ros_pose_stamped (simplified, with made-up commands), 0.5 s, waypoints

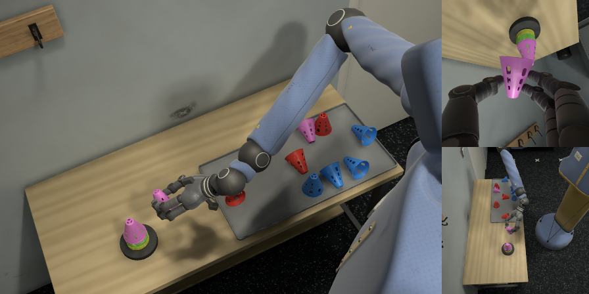R 752 -23 218, 75 32 -57, -28 95 17, 38, tips 0 -33 176, 15 32 178, -15 23 178. Base. Camera 56 487 1570, 39 -45 -80, -82 -57 -8
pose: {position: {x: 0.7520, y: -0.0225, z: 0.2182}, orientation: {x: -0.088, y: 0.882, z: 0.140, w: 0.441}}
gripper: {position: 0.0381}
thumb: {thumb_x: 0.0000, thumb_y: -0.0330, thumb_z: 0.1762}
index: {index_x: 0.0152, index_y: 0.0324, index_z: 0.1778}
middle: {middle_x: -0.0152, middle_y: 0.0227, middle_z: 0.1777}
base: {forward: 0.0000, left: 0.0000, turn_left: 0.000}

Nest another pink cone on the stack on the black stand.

pose: {position: {x: 0.8241, y: 0.0625, z: 0.2081}, orientation: {x: -0.224, y: 0.743, z: 0.147, w: 0.613}}
gripper: {position: 0.0233}
thumb: {thumb_x: 0.0000, thumb_y: -0.0239, thumb_z: 0.1736}
index: {index_x: 0.0152, index_y: 0.0253, index_z: 0.1769}
middle: {middle_x: -0.0152, middle_y: 0.0164, middle_z: 0.1759}
